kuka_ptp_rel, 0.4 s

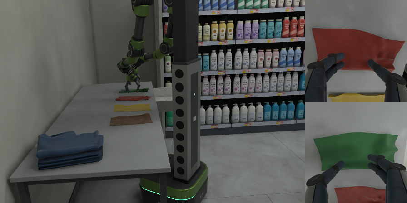R joints 12 6 71 33 -50 124, 537 -268 877, 0 0 -100, -87 -49 0, 55, tips 0 -37 146, 12 35 147, -12 36 147. L joints -33 18 53 33 -94 53, 407 -62 867, 0 0 -100, -91 -42 0, 54, tips 0 36 145, 12 -35 147, -12 -35 146. Torso joints 840. Base. Camera -896 1732 1452, 50 -81 -30, -86 -52 -4

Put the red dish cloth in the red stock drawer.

R: GRIP(55.5)
L: PTP_REL {A1 -0.40, A2 3.57, A3 -10.60, A4 -0.06, A5 5.81, A6 -3.90}
L: GRIP(54.0)
